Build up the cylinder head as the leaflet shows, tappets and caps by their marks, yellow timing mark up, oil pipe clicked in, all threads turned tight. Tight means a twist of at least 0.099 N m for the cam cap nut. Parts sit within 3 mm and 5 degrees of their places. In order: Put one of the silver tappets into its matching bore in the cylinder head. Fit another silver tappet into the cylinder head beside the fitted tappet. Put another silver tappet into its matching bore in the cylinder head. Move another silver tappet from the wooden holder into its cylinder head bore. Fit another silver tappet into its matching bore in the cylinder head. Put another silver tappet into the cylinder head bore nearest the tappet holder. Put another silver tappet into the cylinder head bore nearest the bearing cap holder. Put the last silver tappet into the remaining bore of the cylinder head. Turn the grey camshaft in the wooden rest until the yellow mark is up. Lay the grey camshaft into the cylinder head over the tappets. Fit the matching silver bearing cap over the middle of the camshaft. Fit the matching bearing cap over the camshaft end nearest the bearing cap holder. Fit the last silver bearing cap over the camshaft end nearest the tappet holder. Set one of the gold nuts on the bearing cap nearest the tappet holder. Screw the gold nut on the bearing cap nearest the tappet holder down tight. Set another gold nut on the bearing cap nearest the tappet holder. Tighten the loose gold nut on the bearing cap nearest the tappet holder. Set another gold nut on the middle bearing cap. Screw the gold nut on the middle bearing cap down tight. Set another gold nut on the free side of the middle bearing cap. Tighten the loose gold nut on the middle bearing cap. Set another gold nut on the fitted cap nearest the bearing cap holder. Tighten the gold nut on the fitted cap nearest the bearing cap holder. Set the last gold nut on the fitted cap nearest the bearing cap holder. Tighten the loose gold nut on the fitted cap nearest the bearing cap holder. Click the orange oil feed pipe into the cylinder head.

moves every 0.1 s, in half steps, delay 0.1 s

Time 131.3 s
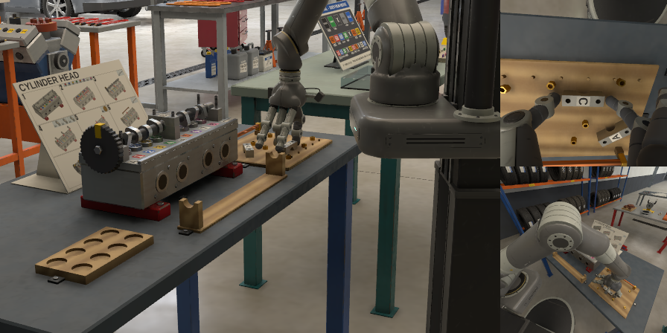C517 R525647788498600496453495412081t500446676i530625657m500551678r470625657e562505734

Rt500501500m500499500
Rt500510499i500497502m500485498r500498502
Rt500503500i500499500m500498500r500500499
Rt500508499i500497502m500486498r500498502
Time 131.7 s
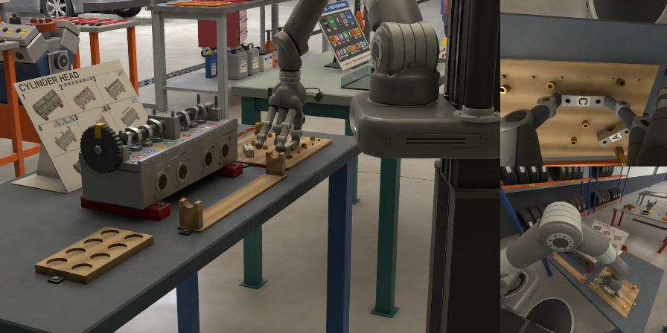C517 R525647788498600496453495412072t500450676i530623658m500545678r470624658e562505734

Rt500514499i500495504m500478496r500494505
Rt500512499i500493505m500480497r500492506
R498486500500502500500t500510499i500492506m500485495r500491507
R496464498t500508499i500492506m500488496r500492506
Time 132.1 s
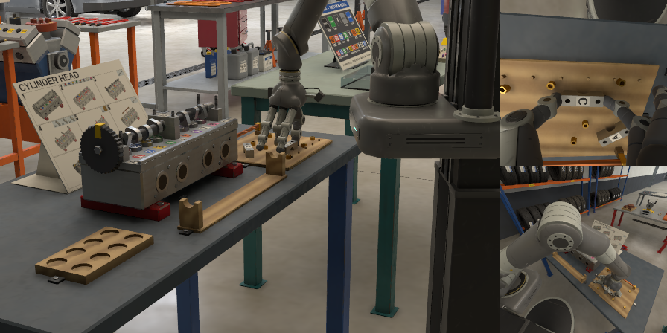C517 R525646788498600496453495412071t500451676i530617662m500544677r470616664e562505734

R485436492500512500500t500507500i500492505m500491497r500492505
R466414482500530498500t500505500i500492505m500493498r500493505
R449404474500542498500t500504500i500494504m500494499r500496503
R441400469500546500500t500503500i500498502m500495499r500498501
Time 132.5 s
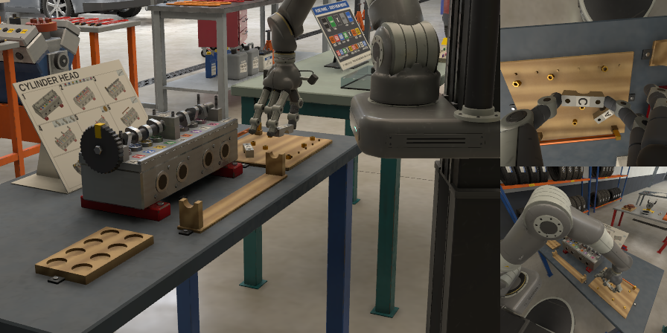C517 R517628785497600497436496423072t500450676i530607669m500545676r470608670e560495724

R441396469500548500500r500504497
R441396469498548500500i500502500r500506495
R433406466498552500500t500505499m500494499r500503498
R426420464498560500500i500499501m500493499r500498501
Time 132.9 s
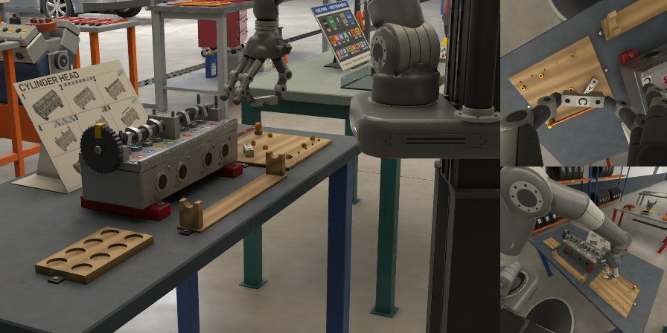C517 R505608779496600498414496449072t500450676i530609669m500545676r470611668e556487713

R416442456498566500500i500498501r500495503
R409468454500572500500i500499500
R407484451500576500500t500503500m500495499r500498501
R407488451500576500500i500502499m500496499r500502499
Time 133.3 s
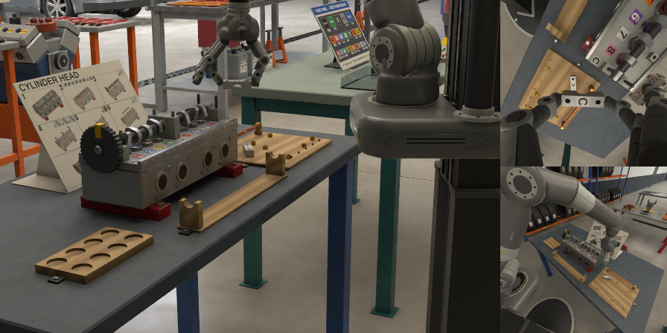C517 R484597768496600500400496507072t500450675i530607670m500545676r470607670e545483702

R414490456500568500500t500502500i500504497r500505497
R437500469500548500500i500506496m500497500r500507496
R466508482500528502500t500502500i500506496r500507495
R487506494500512502500i500506496r500506496
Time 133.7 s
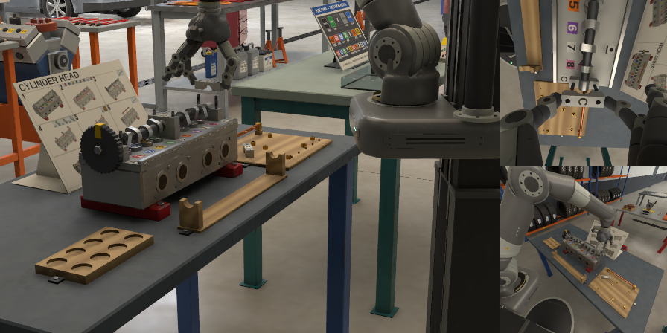C517 R469597760497600502411496545073t500450676i530613666m500546676r470613666e537485698

R498500498i500503498r500503498
Rt500504500i500500499m500494499r500500499
Rt500506500i500496503m500492499r500499500
Ri500493505r500497502
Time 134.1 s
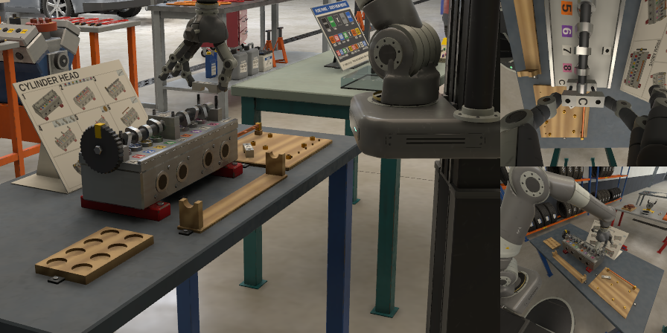C517 R469597760496600502411496546073t500450676i530615665m500546676r470615665e537485698

Ri500493505r500492505
Rt500504500i500494504m500494500
Rt500503500i500497501m500495500r500494504
R500502500t500502500i500502499m500496500r500501500
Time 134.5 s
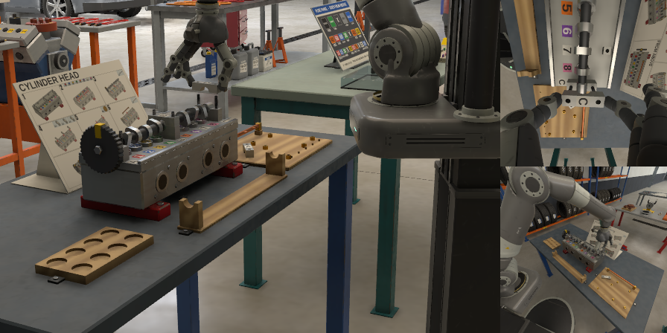C517 R469597760496600502411496546072t500450676i530608670m500546676r470608669e537485698

R500510500496500498500i500505497r500505497
R500516498496500496500t500503499i500505497m500494499
R500518500498500496500t500505500i500501499m500493499r500501499
R500518500i500498501m500492499r500497502
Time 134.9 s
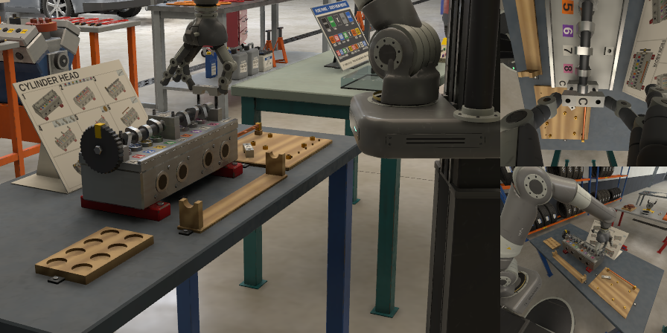C517 R469599760498600500411498546072t500450676i530612667m500546676r470612667e535487699

R500524500t500505500i500495503m500493499r500495503
R500530500i500495503r500495503
R500532500t500504499i500497502m500494499
R500526500r500499500
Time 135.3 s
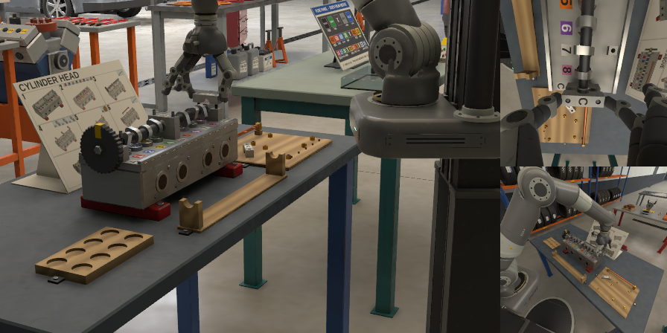C517 R469605760499600500411499546072t500450676i530607670m500546676r470607670e533489701

R502514498t500503499i500502499m500495499r500502499
Rt500503500i500503498r500503498
Rt500502500i500504497m500496500r500504498
Ri500505497r500505497
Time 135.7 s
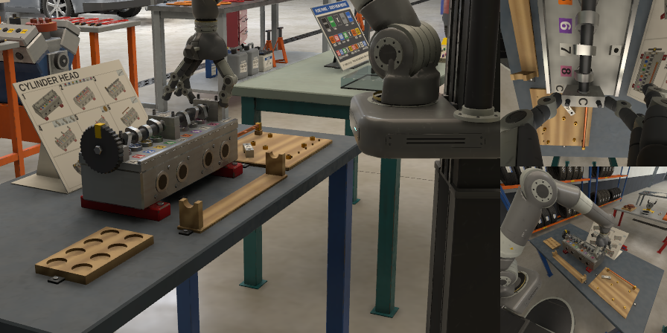C517 R469608760499600500411499546072t500450676i530609669m500546676r470609669e533490701

Rt500501500i500502498m500498500r500503498
R500498500i500499501m500499500r500498501
Rt500499500i500496502m500501501
R500498500t500497500m500502502
R500488500t500496500i500498501m500504502
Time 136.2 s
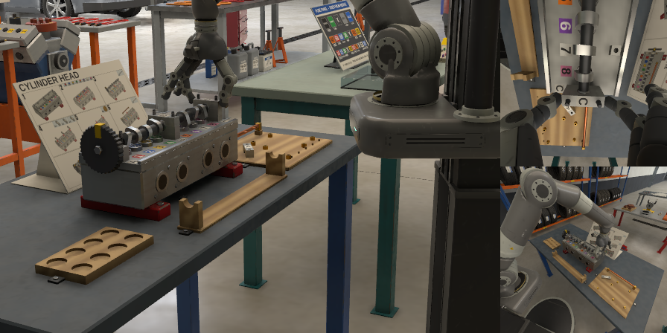C517 R469608760499600500411499546075t500449676i530609668m500547676r470610668e533490701

R500464502500498500500t500494500i500502499m500506501r500501499
R506446505500486500500t500494500i500509495m500507501r500508495
R521446514500456500500i500511493r500511492
R531456526500430500500i500511492m500503500r500511492
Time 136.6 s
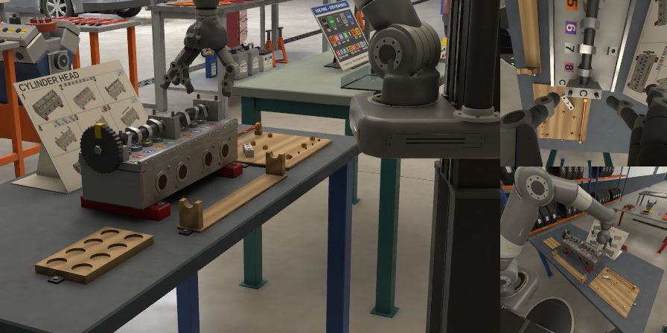C517 R470599761499600500407499537087t500444676i530614666m500554678r470614666e535487700

R538474534500416500500t500499500i500507494r500508493
R538492534500410502500i500505495
R539500532498410502500i500504496r500503497
R541502533500410500500i500504496
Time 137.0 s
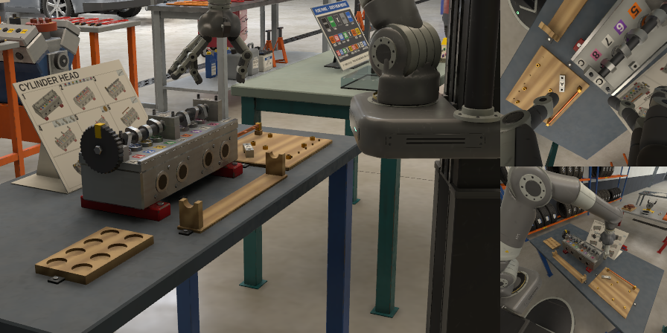C517 R478595768498600499404497472090t500443676i530621660m500555678r470623658e543485704

R538502534500410500500r500501499
R539504532500410500500
R539508532498410500500r500501500
R539514532498410500500e532516538
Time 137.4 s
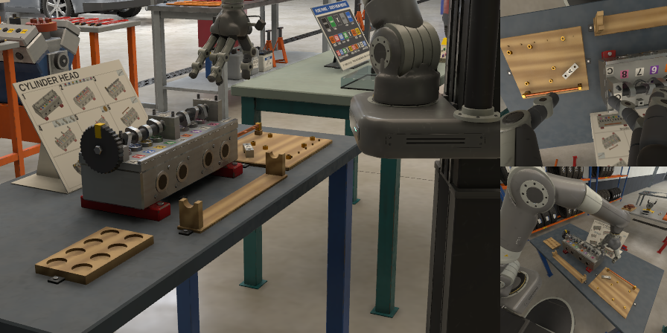C517 R488596776499600497452497412090t500443676i530621661m500556678r470625657e550487712

R535548532500416502500e527524545
R533590528500426502500
R522610521500448500500
R511610509500472500500
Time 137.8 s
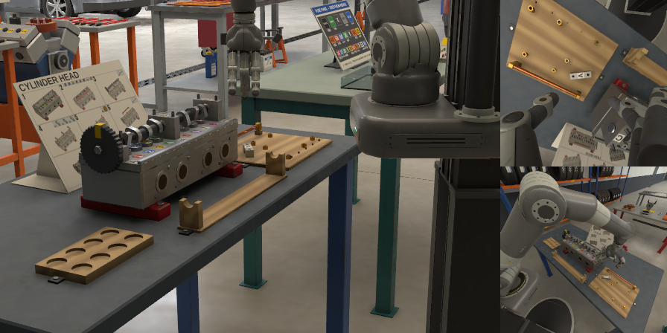C517 R495613782500600496506496400090t500443676i530621660m500556678r470625657e554495723

R504604502500488500500
R502596500500496500500
R500578500502498500500
R500558500r500502498
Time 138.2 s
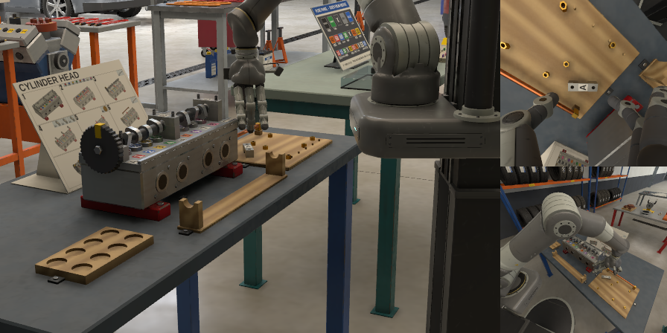C517 R496632783501600495512495401090t500443676i530621660m500556678r470625657e552503729

R500530500r500499500
Rr500499500
hold
R500498498r500501500
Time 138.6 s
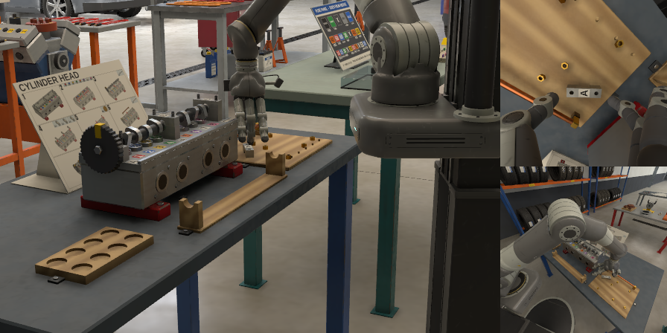C517 R496638783501600496512496401090t500443676i530621660m500556678r470624657e550507732

hold
R500500500
Ri500504496m500499500
R502514500t500501500i500505496
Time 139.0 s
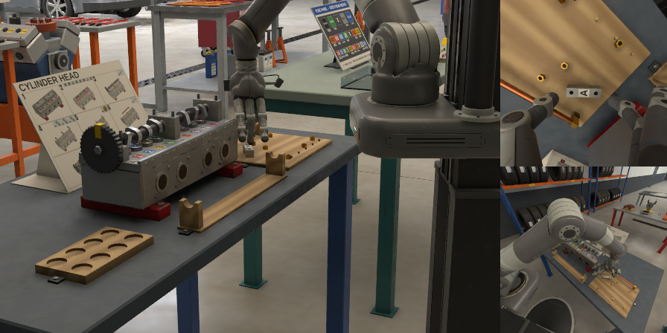C517 R496638783501600496512496401090t500443676i530621660m500556678r470625656e550507732

R506532499
R506540499
R506538501i500501499
R504522500
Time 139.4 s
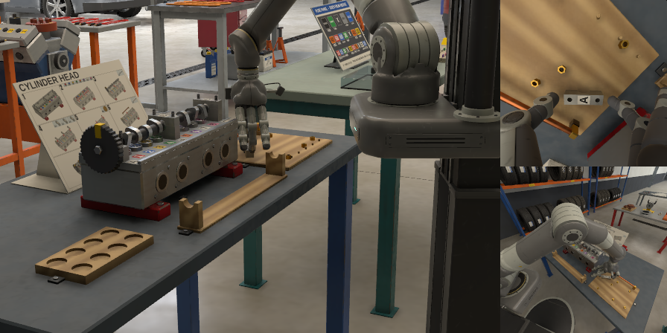C517 R497645783501600496512496401089t500443676i530625657m500555678r470625657e549509733

hold
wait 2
Rt500502500m500497500
Rt500505500m500495500
Rm500495500
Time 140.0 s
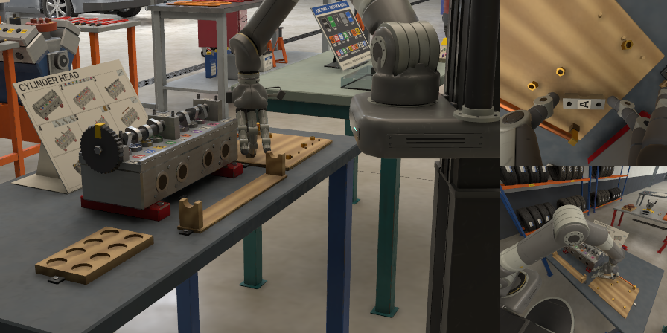C517 R497646783501600496512496401085t500444676i530625657m500553678r470625657e549511734

Rt500505500m500495500
Rt500505500m500495499
Rt500502500m500497500
Rt500513498i500497503m500480497r500497502
Rt500523496i500493506m500466493r500493506
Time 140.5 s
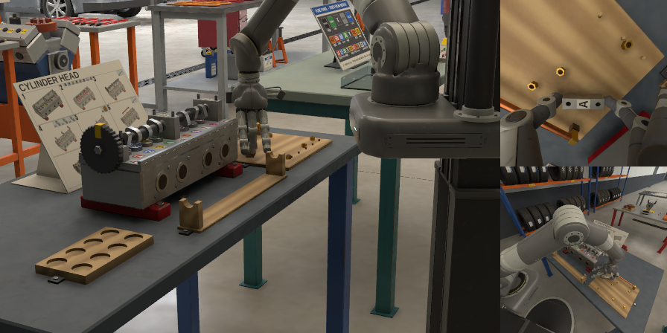C517 R497646783501600496512496401075t500449676i530625657m500547678r470625657e549511734

Rt500517498i500493506m500476496r500493506
R500482500t500514498i500492506m500482496r500492506
R500458500t500510499i500492506m500487497r500492506
R500438498t500508500i500492506m500489498r500492506
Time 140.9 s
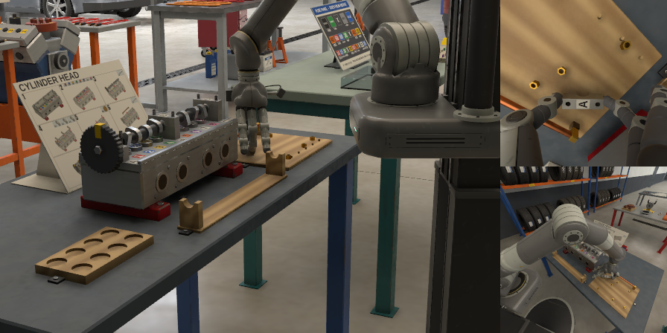C517 R497644783501600496512496401070t500451675i530616664m500545677r470616664e549510734

R500430498t500506500i500492505m500491499r500492505
R500426498t500505500i500492505m500493499r500492505
R498424498498502500500t500505500i500495503m500494499
R498418498498504500500i500496502r500495502
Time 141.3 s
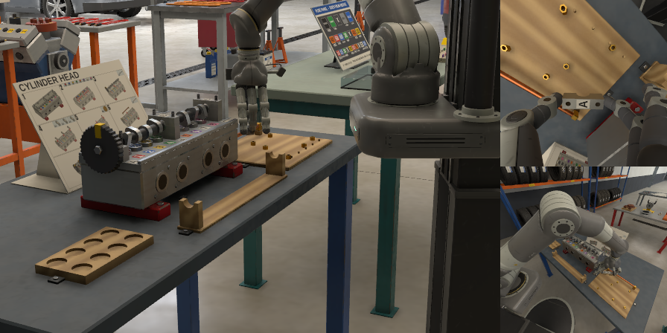C517 R497628782501600496512496401072t500451676i530607670m500546677r470606670e552502729

R496414498500506500500t500504500i500498501m500494500r500498501
R495408493500508500500i500500499m500493499r500501499
R493404487498514500500t500505499i500501499
R481406472498538500500t500506500i500499500m500491499r500500501
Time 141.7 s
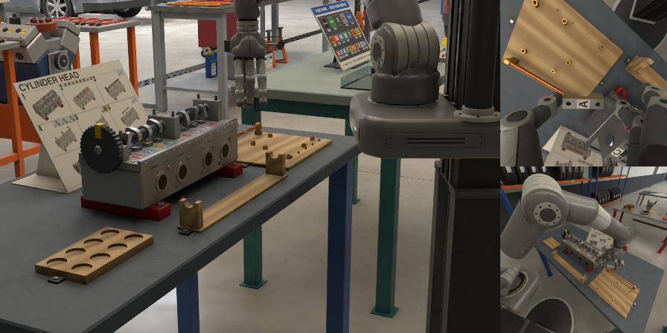C517 R496605781500600496504496400072t500451676i530604671m500546677r470605671e556491719

R469414454500562500500t500507499i500497502r500496502
R460436441500576498500i500495503r500494503
R459462435498584498500t500506499m500492499r500497501
R459478437498584500500t500505500i500498501r500499500
